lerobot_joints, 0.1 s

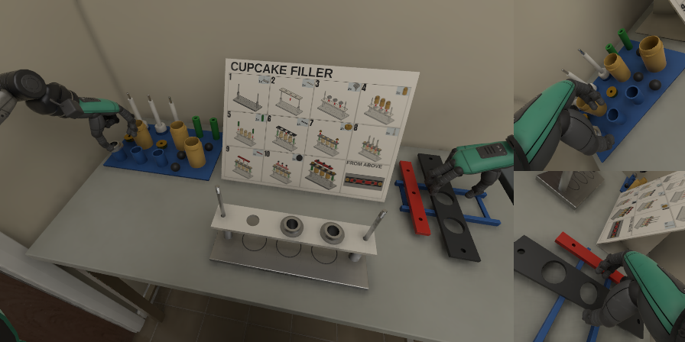R joints 77 48 -82 45 123 -81 -99, 549 -357 850, -1 0 -100, 2 100 0, 64, tips 15 7 125, 24 86 126, 6 86 125, -10 40 66, -22 39 59. L joints 25 61 -9 84 75 -64 -22, 534 457 906, 0 0 -100, -94 33 0, 52, tips 15 -14 124, 24 -80 125, 6 -80 125, -10 -40 66, -21 -39 60. Torso joints 268. Base. Head 11 43. Camera 124 16 1320, 65 14 -75, 19 -98 -2
{"right_j1.pos": 77.0, "right_j2.pos": 47.8, "right_j3.pos": -82.4, "right_j4.pos": 45.5, "right_j5.pos": 123.1, "right_j6.pos": -80.7, "right_j7.pos": -98.9, "right_grip.pos": 66, "right_thumb_x.pos": 15.5, "right_thumb_y.pos": 7.2, "right_thumb_z.pos": 124.6, "right_index_x.pos": 23.8, "right_index_y.pos": 85.9, "right_index_z.pos": 125.6, "right_middle_x.pos": 6.2, "right_middle_y.pos": 85.9, "right_middle_z.pos": 125.5, "right_ring_x.pos": -9.9, "right_ring_y.pos": 40.3, "right_ring_z.pos": 65.6, "right_little_x.pos": -21.6, "right_little_y.pos": 39.4, "right_little_z.pos": 59.3, "left_j1.pos": 25.4, "left_j2.pos": 61.5, "left_j3.pos": -9.0, "left_j4.pos": 84.2, "left_j5.pos": 75.1, "left_j6.pos": -64.4, "left_j7.pos": -22.1, "left_grip.pos": 54, "left_thumb_x.pos": 15.1, "left_thumb_y.pos": -13.6, "left_thumb_z.pos": 124.3, "left_index_x.pos": 23.8, "left_index_y.pos": -80.1, "left_index_z.pos": 125.5, "left_middle_x.pos": 6.4, "left_middle_y.pos": -80.2, "left_middle_z.pos": 125.0, "left_ring_x.pos": -9.9, "left_ring_y.pos": -40.3, "left_ring_z.pos": 66.0, "left_little_x.pos": -21.1, "left_little_y.pos": -38.8, "left_little_z.pos": 59.6, "t1.pos": 268.5, "forward.pos": 0.0, "left.pos": 0.0, "turn_left.pos": 0.0, "pan.pos": 10.7, "tilt.pos": 42.8}

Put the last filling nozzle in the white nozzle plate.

{"right_j1.pos": 77.0, "right_j2.pos": 47.8, "right_j3.pos": -82.4, "right_j4.pos": 45.4, "right_j5.pos": 123.1, "right_j6.pos": -80.7, "right_j7.pos": -99.0, "right_grip.pos": 66, "right_thumb_x.pos": 15.5, "right_thumb_y.pos": 7.3, "right_thumb_z.pos": 124.6, "right_index_x.pos": 23.8, "right_index_y.pos": 86.0, "right_index_z.pos": 125.6, "right_middle_x.pos": 6.2, "right_middle_y.pos": 86.0, "right_middle_z.pos": 125.5, "right_ring_x.pos": -10.0, "right_ring_y.pos": 40.0, "right_ring_z.pos": 65.9, "right_little_x.pos": -21.5, "right_little_y.pos": 38.8, "right_little_z.pos": 59.2, "left_j1.pos": 30.5, "left_j2.pos": 58.8, "left_j3.pos": -10.9, "left_j4.pos": 74.8, "left_j5.pos": 71.8, "left_j6.pos": -62.8, "left_j7.pos": -23.1, "left_grip.pos": 53, "left_thumb_x.pos": 15.2, "left_thumb_y.pos": -13.4, "left_thumb_z.pos": 124.3, "left_index_x.pos": 23.8, "left_index_y.pos": -80.1, "left_index_z.pos": 125.5, "left_middle_x.pos": 6.4, "left_middle_y.pos": -80.5, "left_middle_z.pos": 124.9, "left_ring_x.pos": -10.0, "left_ring_y.pos": -40.3, "left_ring_z.pos": 65.8, "left_little_x.pos": -21.0, "left_little_y.pos": -39.0, "left_little_z.pos": 59.3, "t1.pos": 268.5, "forward.pos": 0.0, "left.pos": 0.1, "turn_left.pos": 0.0, "pan.pos": 10.8, "tilt.pos": 42.8}
